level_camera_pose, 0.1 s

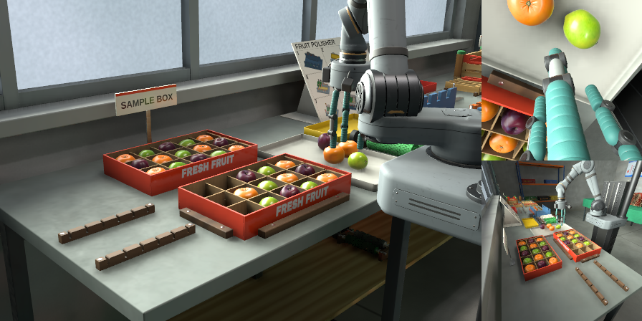R 270 405 1334, -1 100 -1, 89 1 45, 61. Base. Camera 497, 0 33 95, 100 -1 0
R567601584499600499589501545061 B500500500

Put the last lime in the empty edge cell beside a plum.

R575603591500600500587500549061
